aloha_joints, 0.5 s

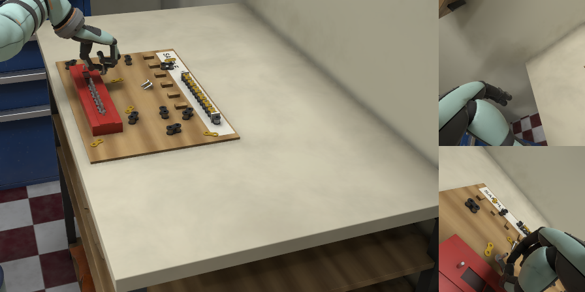R joints 5 75 -10 130 57 -91 100, 416 -394 875, 5 -5 -100, 90 -43 7, 0, tips 15 32 90, 16 45 92, 5 37 57. L joints 131 36 -82 95 121 -102 119, 465 -56 1175, 0 0 -100, -100 0 0, 81, tips 13 10 103, 18 -89 104, 3 -90 105. Torso joints 227. Camera -212 -1378 1426, 59 60 -54, 73 -69 4
[2.293, 0.635, -1.438, 1.655, 2.104, -1.782, 2.080, 1.00, 0.013, 0.010, 0.103, 0.018, -0.089, 0.104, 0.003, -0.090, 0.105, 0.085, 1.311, -0.181, 2.277, 0.999, -1.590, 1.748, 0.00, 0.015, 0.032, 0.090, 0.016, 0.045, 0.092, 0.005, 0.037, 0.057, 0.227]

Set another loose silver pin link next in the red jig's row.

[2.293, 0.634, -1.438, 1.654, 2.103, -1.782, 2.080, 1.00, 0.013, 0.010, 0.103, 0.018, -0.089, 0.104, 0.003, -0.090, 0.105, -0.265, 1.428, 0.039, 2.338, 0.896, -1.171, 1.428, 0.00, 0.015, 0.035, 0.089, 0.017, 0.041, 0.090, 0.005, 0.038, 0.055, 0.227]
